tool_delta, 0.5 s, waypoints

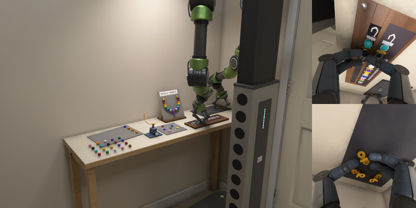R 494 680 2107, 0 100 5, -91 -2 41, 21, tips 0 -20 129, 12 18 131, -12 19 131. L 298 665 1783, 21 97 9, -71 9 70, 5, tips 0 12 129, 12 -12 131, -12 -10 129. Base. Camera 1487, 0 29 96, 100 1 0

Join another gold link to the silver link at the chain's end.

R499501501500500500494t500504500i500497500m500497500 L500500501500500500504t500503500i500498500m500498500 B500500500
